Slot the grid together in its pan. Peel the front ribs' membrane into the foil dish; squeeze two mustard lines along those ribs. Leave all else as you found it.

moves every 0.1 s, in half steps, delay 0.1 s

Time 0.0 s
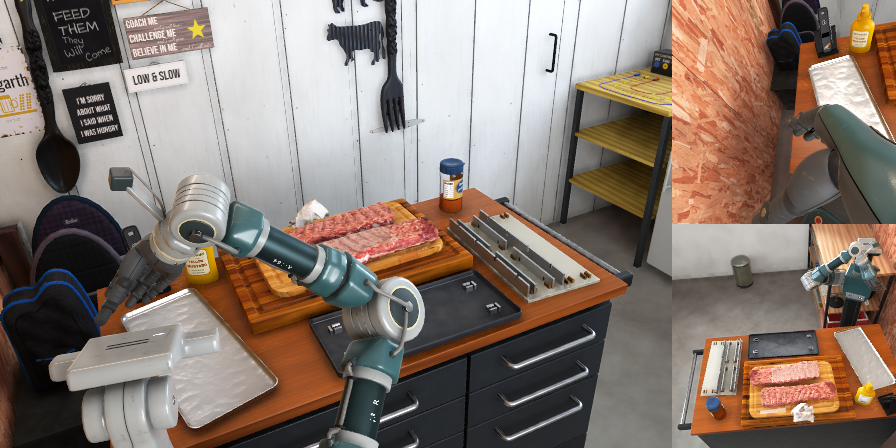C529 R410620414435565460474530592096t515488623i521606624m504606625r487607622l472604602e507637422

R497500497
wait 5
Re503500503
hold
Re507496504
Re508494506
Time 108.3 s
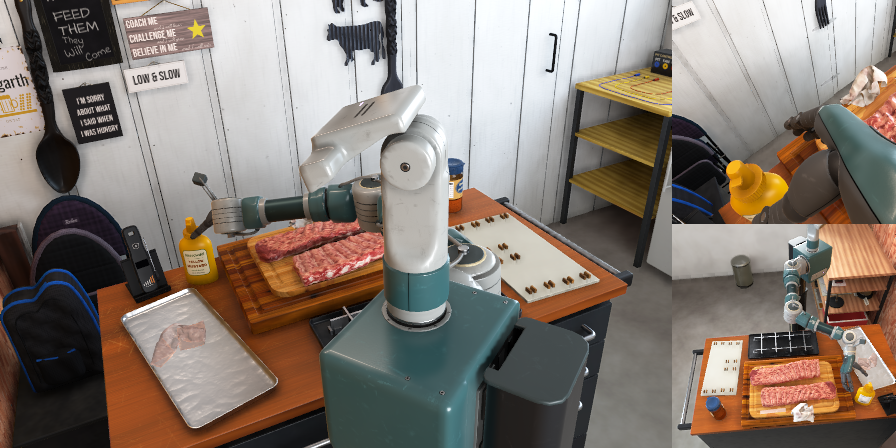C529 R408668558431562538548500588096t515488623i521606624m504607626r488606622l472604602e511630500

R480502528
R488498522
R495494518
R498490513
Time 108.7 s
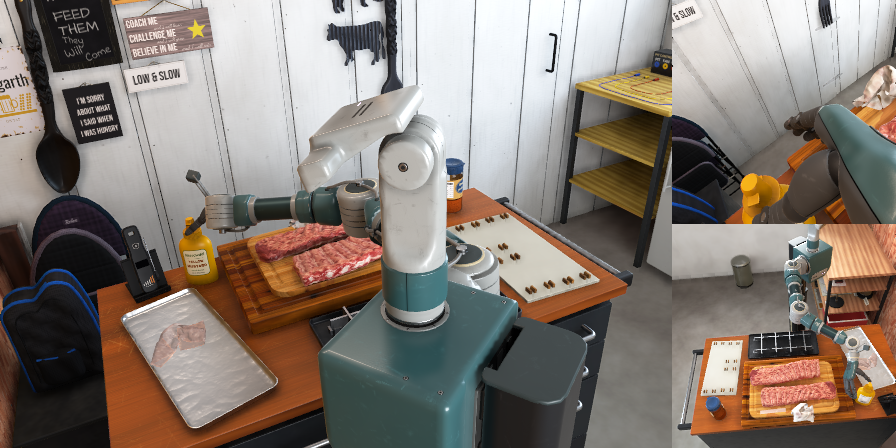C529 R404669565431562538548500588096t515488623i521606624m504607626r488606622l472604602e503631496

R501486510
R501482507
R501480507
R500480511
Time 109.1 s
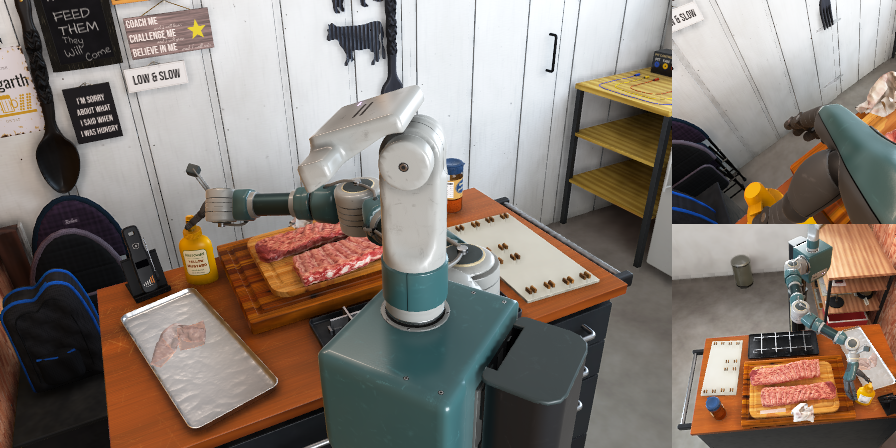C529 R404666567431562538548500588096t515488622i521606624m504607626r488606622l472604602e502630496

R500482517500498500500
R501482521
R502486528
R502490531
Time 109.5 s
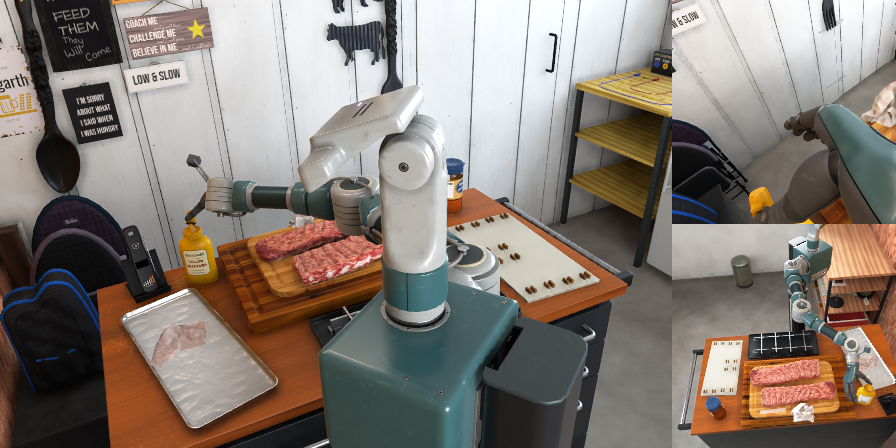C529 R404663572431562537547500588096t515487622i521606624m504607626r488606622l472604602e500628495

R501496533
R501502533
R500510528
R501512524
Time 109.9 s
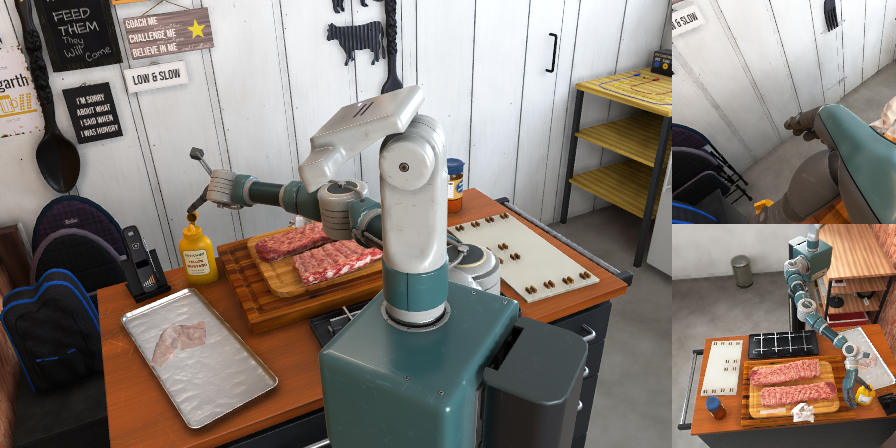C529 R403663581430562537547500588096t516488623i521606624m504607626r488606622l472604602e492629491

R503508511t498501500
hold
Rt499500500
R506496492t500499500
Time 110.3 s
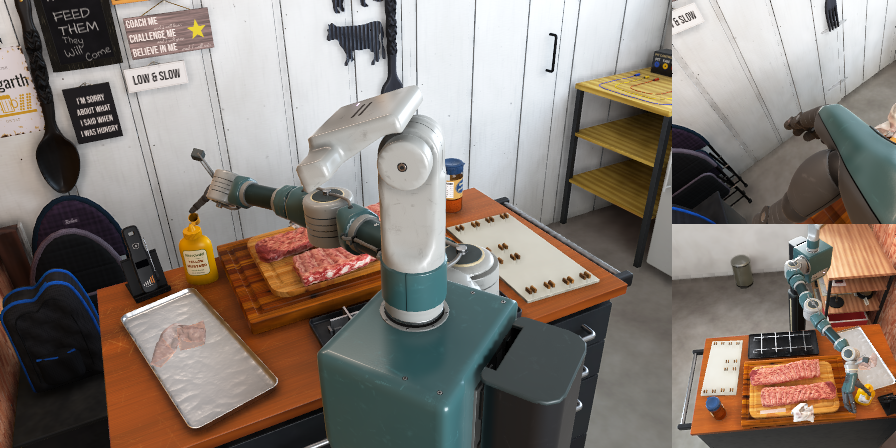C529 R403664583431562537547500588096t515489623i521606624m504607626r488606622l472604602e487630488

hold
hold
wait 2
R503494492
R504476487
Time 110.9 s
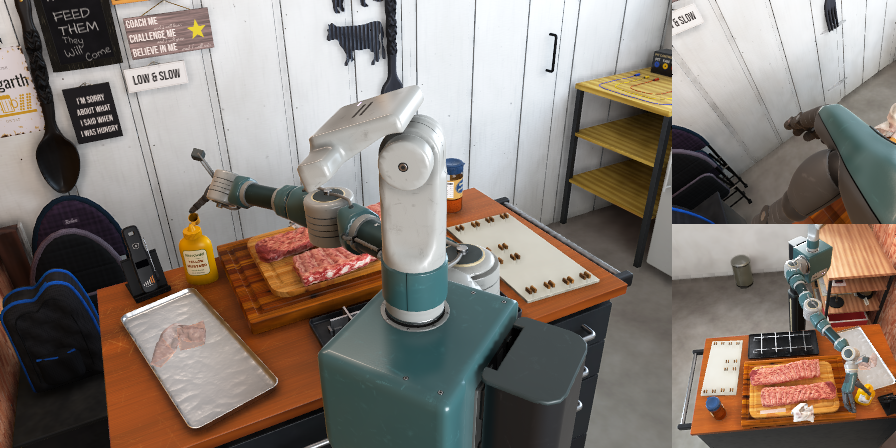C529 R403664583431562537547500588096t515488623i521606624m504607626r488606622l472604602e488630488

R506460483
R509462475500490500500
R512474463500480500500
R515492455500472500500
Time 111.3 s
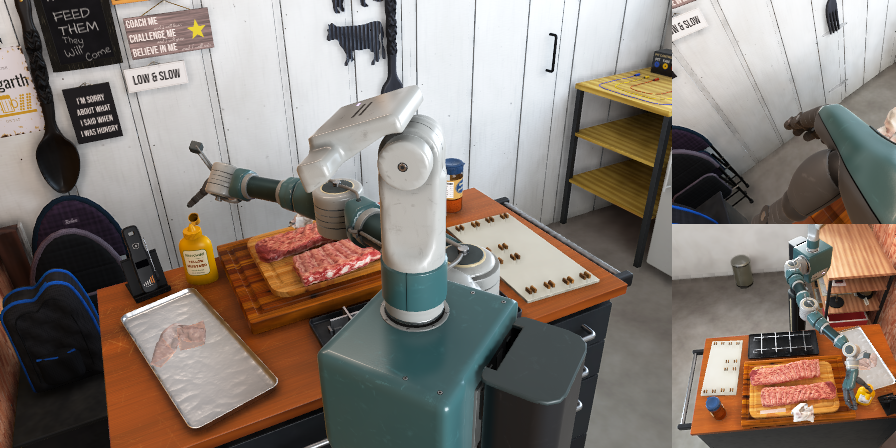C529 R403658580429562534543500590096t515488623i521606624m504607626r488606622l472604602e499626495

R514504451499468499500
R512512449499466499500
R512514449501464499500t500508502i500498501m500497500r500497500l500498501
R512524449501464499500t500511502i500492501m500491500r500492500l500494503
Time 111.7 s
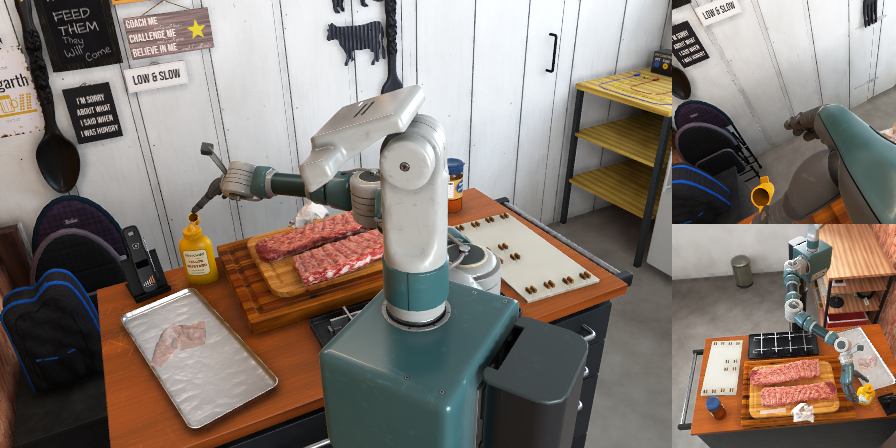C529 R406659569424562516521500598096t515488623i521606624m504607626r488606622l472604602e515627501

R511534454499468499500i500489501m500488499r500488500l500491504
R506550463499474499500t500506500i500494500m500490499r500495500l500495502
R502564473500482500500t500503500i500496500m500495500r500495500l500499501
R500572486t500503500m500499500
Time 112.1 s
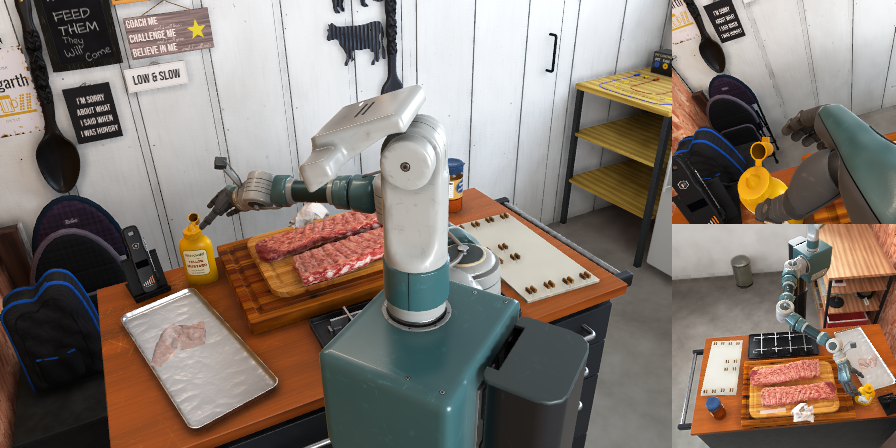C529 R408666561422563501501500600081t515499625i521595625m505595625r488596622l473593608e521630502

R499570493500498500500t500512501i500493501m500497501
R499562496t500502500i500499500m499499500
R499550496t500498500
R500528494t500494499
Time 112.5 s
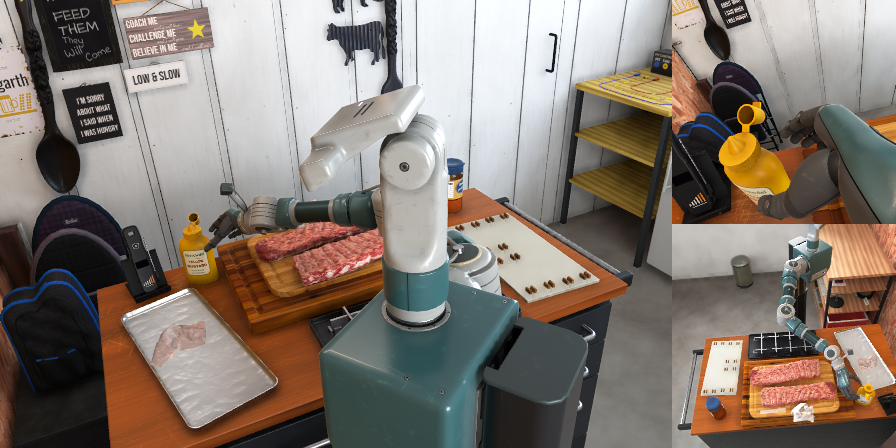C529 R408681559422563498497500600070t515507625i521591626m504592625r488594622l472595607e520637501

Rm500501500
hold
hold
hold
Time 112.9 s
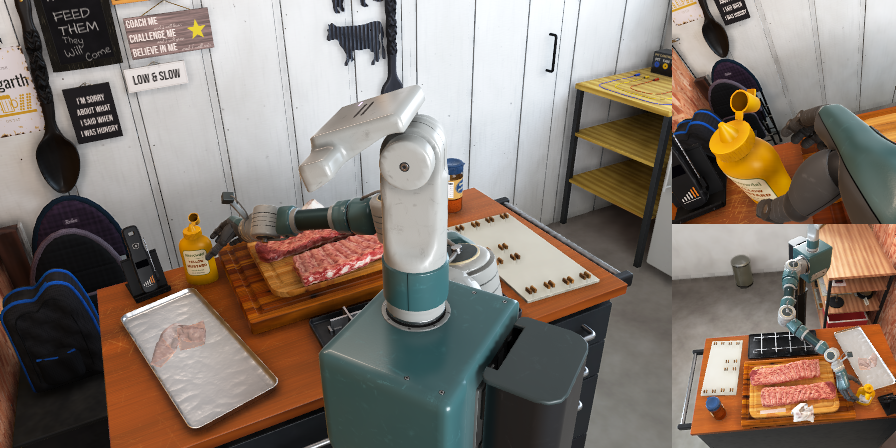C529 R408685559422563498497500600077t515501624i521593626m504593625r488594622l472595607e519639501

hold
R485508495
R472518494
R465522492
R466518494500502500500
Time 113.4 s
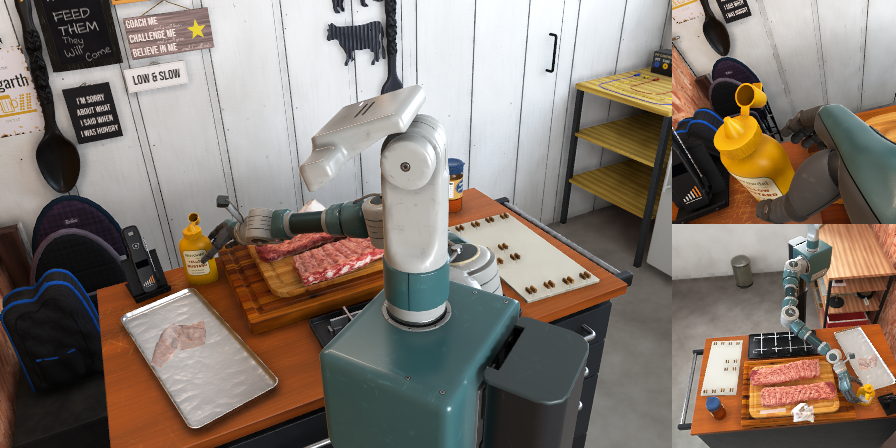C529 R402688559422563497497500600077t515501624i521593626m504593625r488594622l472595607e513641499

R469512494
R475508494
R486502494
hold
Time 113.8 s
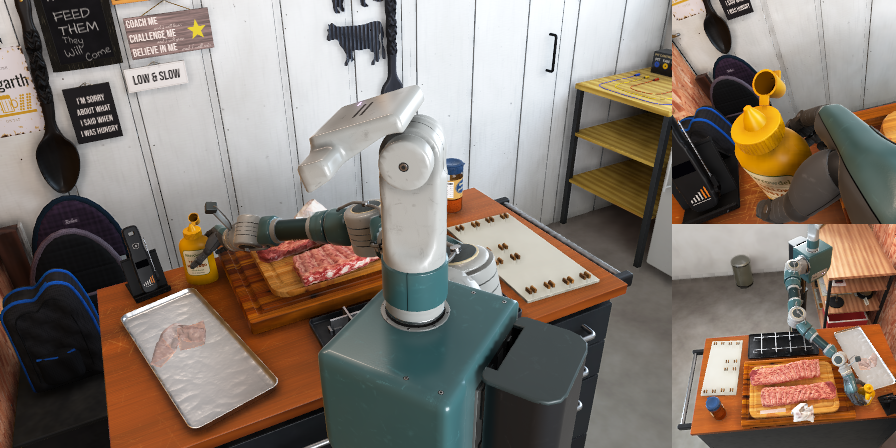C529 R397691559422563498498500600077t515501624i521593626m504593625r488594622l472595607e506642496

R501498496
Rt500504500i500498500m500497500r500498500l500492502
Rt500506500i500496500m500495500r500495500l500489502
Ri500496500
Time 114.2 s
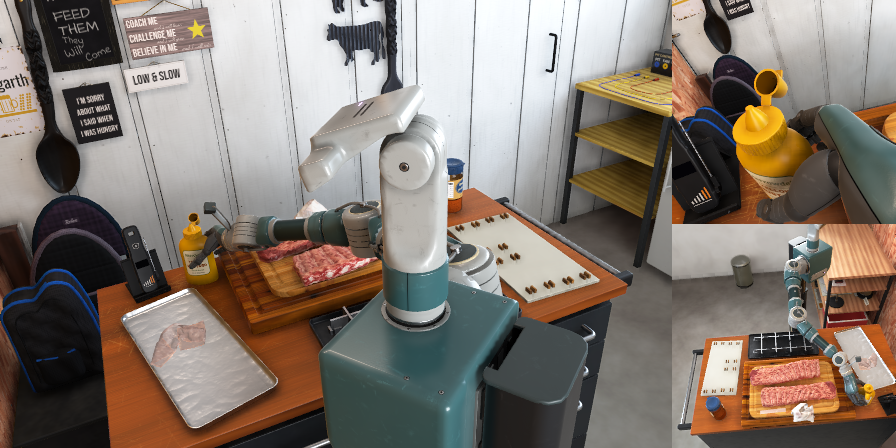C529 R397691559422563498498500600075t515502624i521593626m504592625r488593622l472591608e506642496

Rt500505500i500496500m500495500r500495500l500494500
Rt500505500i500496500m500495500r500495500l500495500
Rt500505500i500496500m500495500r500495500l500494500
Rt500505500i500496500m500495500r500495500l500494500
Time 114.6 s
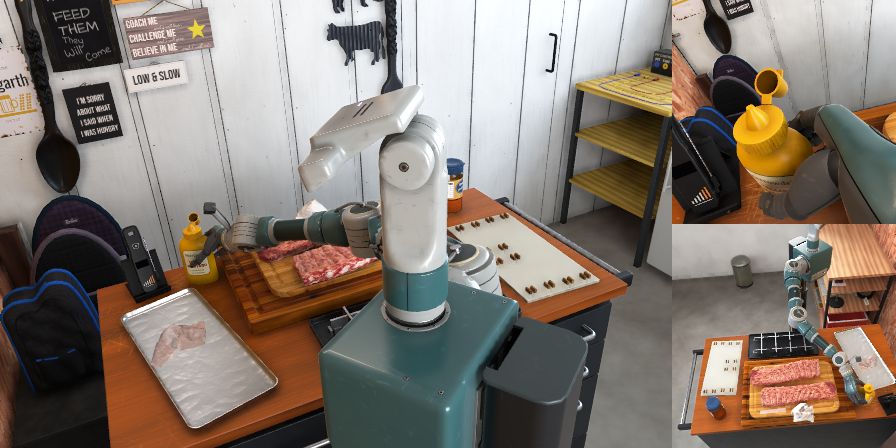C529 R396691559422563498498500600061t515509624i521587626m504585625r488586622l472580609e506642496

Rt500505500i500495500m500495500r500495500l500494500
Rt500504500i500495500m500495500r500495500l500494500
Rt500504500i500495500m500495500r500495500l500494500
Rt500504500i500495500m500495500r500495500l500495500
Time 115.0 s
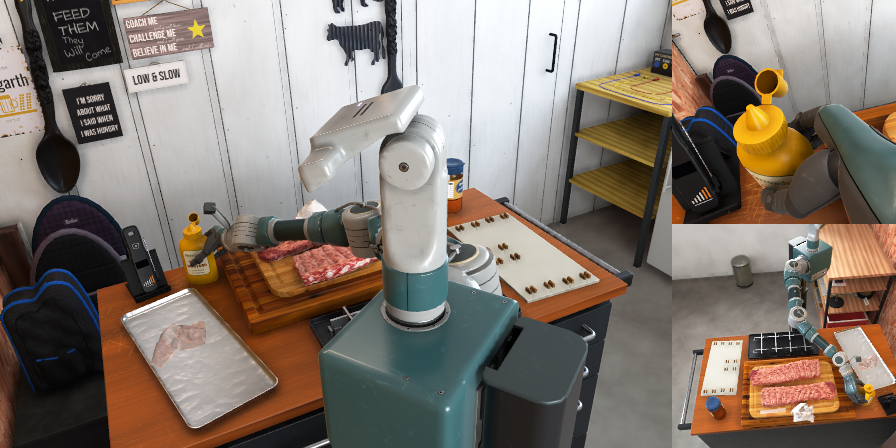C529 R396691559422563498498500600051t515514624i521581626m504579625r488580622l472572609e506642496

Rt500499500i500495500m500495500r500495500l500495500
Ri500495500m500495500r500495500l500495500
Ri500495500m500500499r500495500l500495500
Ri500494500m500501500r500495500l500495500
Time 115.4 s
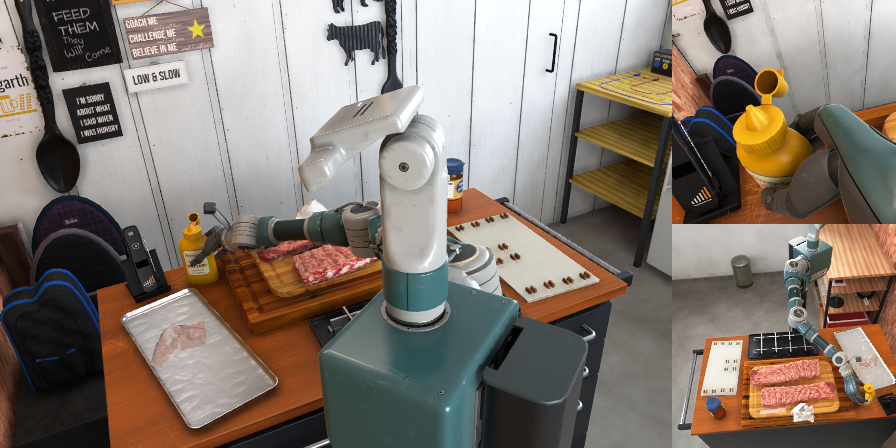C529 R397691559422563498498500600048t515513624i521576626m504575626r488575622l472567609e506642496

Ri500494500r500495500l500495500
Rt500507500i500498500m500498500r500499500l500506500
Rt501513499i500498499m500496499r500499500
R503494494t501518498i500496499m500495499r500499499
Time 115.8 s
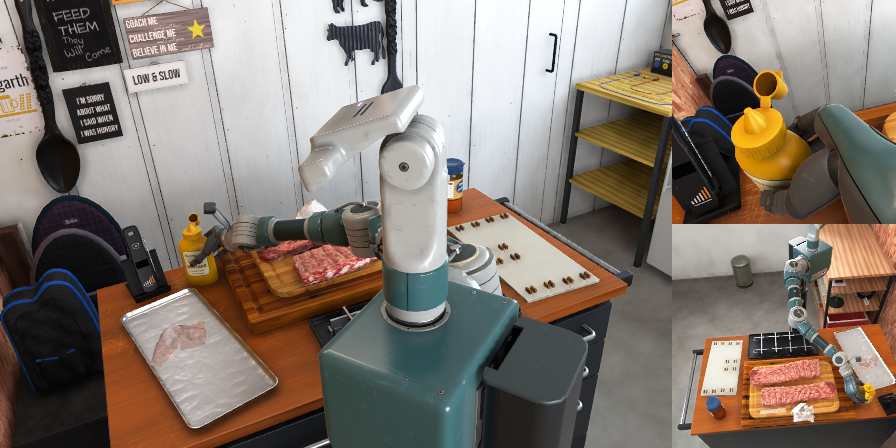C529 R397691559422563498498500600047t515512624i521573626m504576625r488572622l472566609e506642496

R501478496t501515498
R501458496t500515498i500491498m500495499r500497499l501500500e501476504
R503446494r500497499e506470506
R504450493
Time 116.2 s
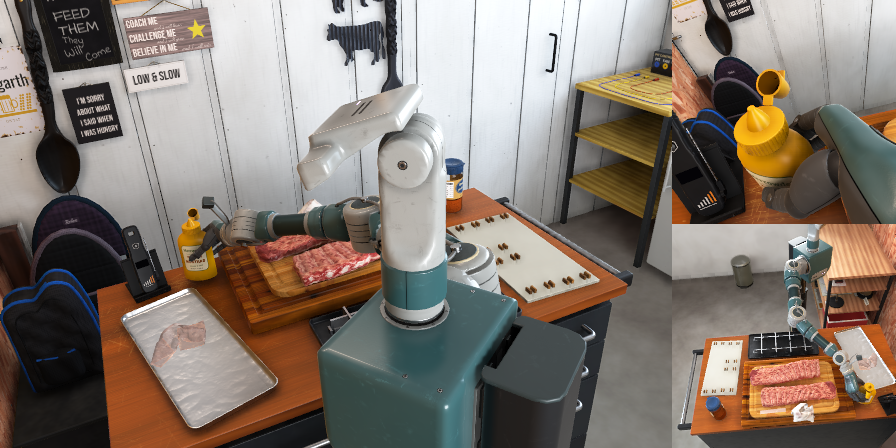C529 R396684559422563498498500600044t515515624i521574625m504574625r488573622l473570609e507638497

R503470494t501514498
R501486496
hold
hold
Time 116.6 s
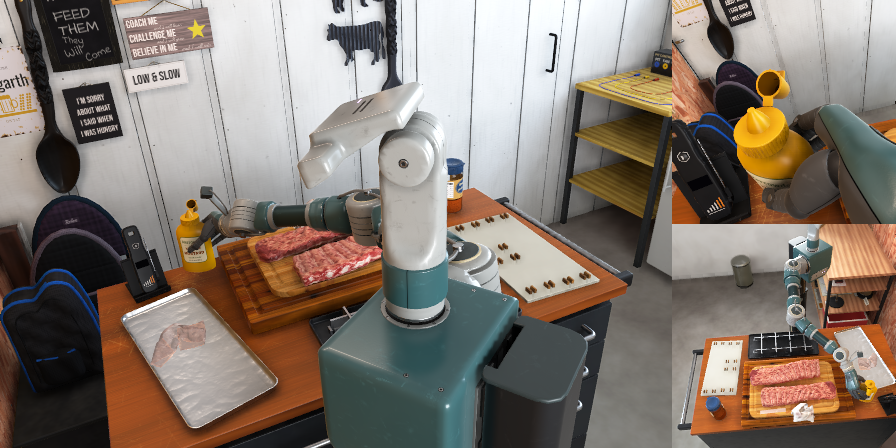C529 R397681559422563498498500600044t514514624i521573625m504574625r487573621l473570609e508636498

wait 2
R504496493
R504496493
R504496493
Rt502515498i499493499r500498500
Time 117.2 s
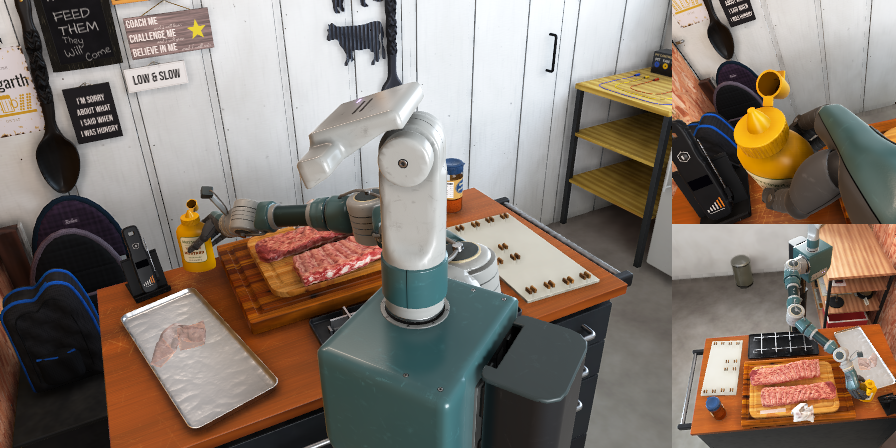C529 R397681559422563498498500600044t514514624i521573625m504574625r487573621l473570609e508636498

hold
hold
R513476482492510500500
R525454471482520501500
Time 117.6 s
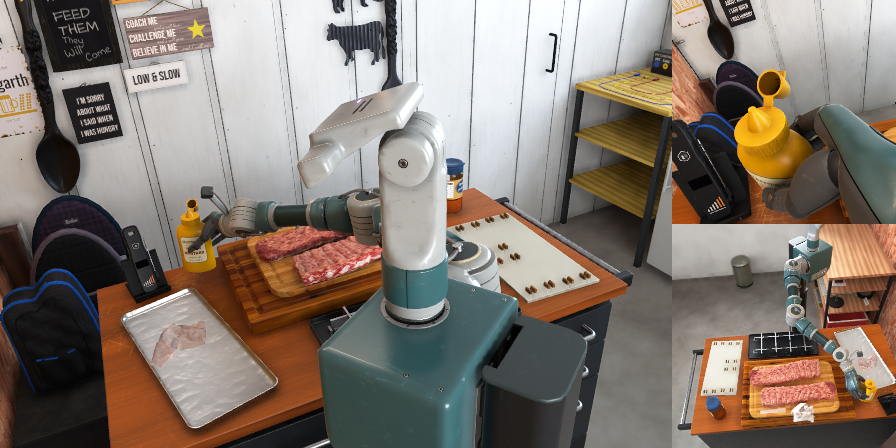C529 R397681558422563498498500600044t515514624i520574625m504574625r487573622l473570609e508636498

R532442467476526504500
R533446468473526504500
R530450468473526504500
R529454469473528504500
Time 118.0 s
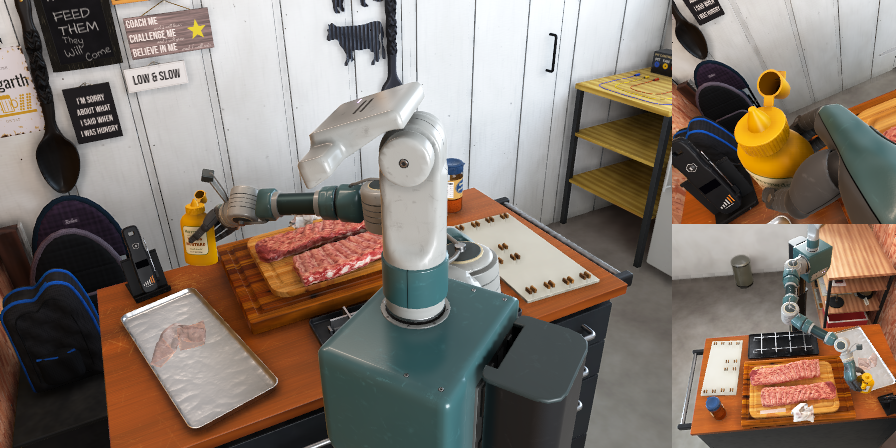C529 R403669552421561502517519597044t515514624i520574625m504574625r487573622l473570609e516630501

R530460471472528505500
R530462474472526505500
R530468476472526505500
R529470478473526507500
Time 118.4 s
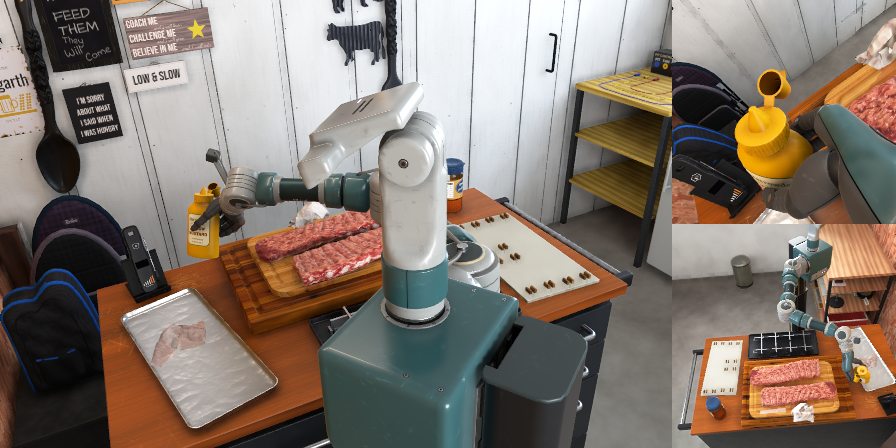C529 R409662548420559506533536587044t515514624i520574625m504574625r487573622l473570609e519628502

R527476476472526508500
R527476479473526509500
R529480481473526509500
R527484482473526509500
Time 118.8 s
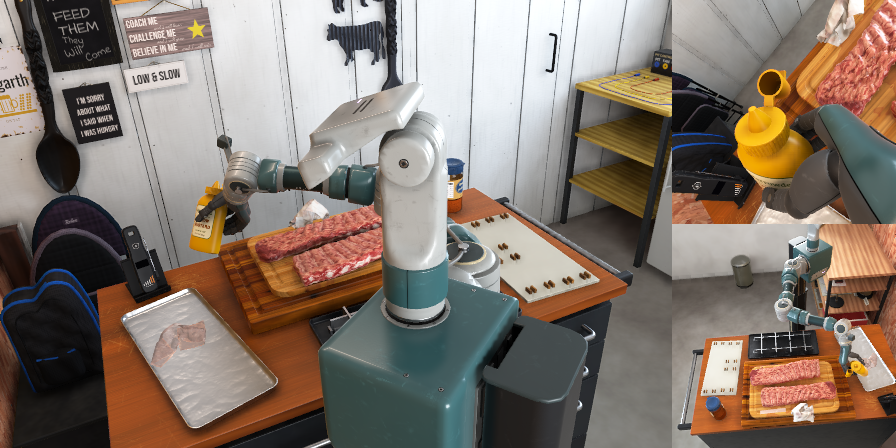C529 R415657544418556512548556567044t515515624i520574625m504574625r487573622l473570609e522625503

R526486483473524509500
R527488485473524509500
R529490486473524509500
R527490485473524512500
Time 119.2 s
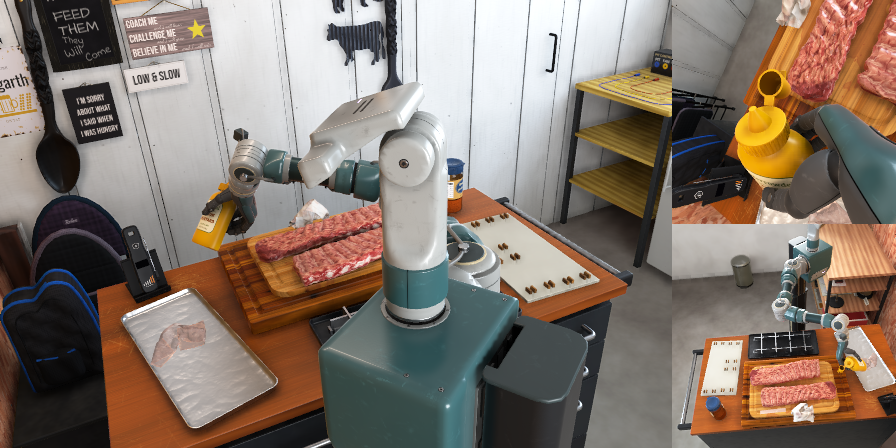C529 R420655542417553516553570547044t515515624i520574625m504574625r487573622l473570609e525625503

R526490486473524515500
R527492488473524515500
R527494488471522514500
R527494488473520515500
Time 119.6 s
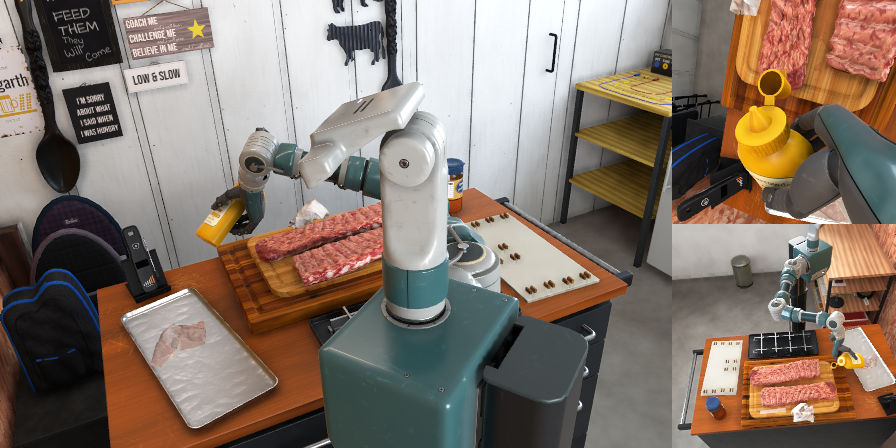C529 R426653540415548521552582522044t515515624i520574625m504574625r487573622l473570609e529626504

R526494489474520517500
R526496489474522517500e534504501
R524496491473522518500e534500501
R526496492474520519500r501497499e538506499
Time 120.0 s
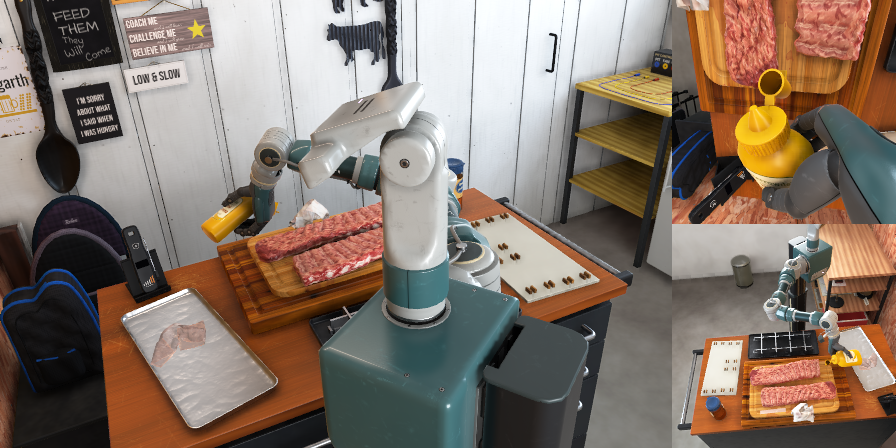C529 R432652538413542527542591493044t515515624i520574625m504575625r487573622l473570609e538627504

R526498492474520519500
R526500492473520521500
R524502493474518522500
R524504493477518522500
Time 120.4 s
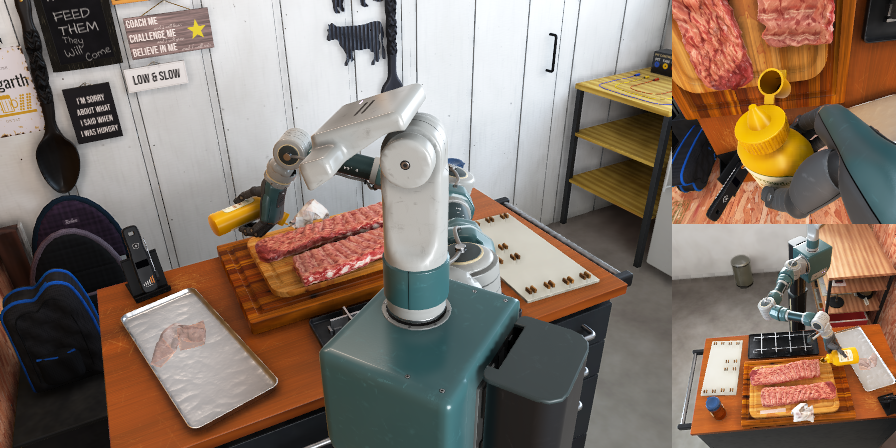C529 R436652537412536533527592472044t516515624i521574625m504575625r488573622l473570609e545629503

R524506491476518521500t499514498i500491498
R524508491474518522500
R523510492476518524500
R523512492477516525500
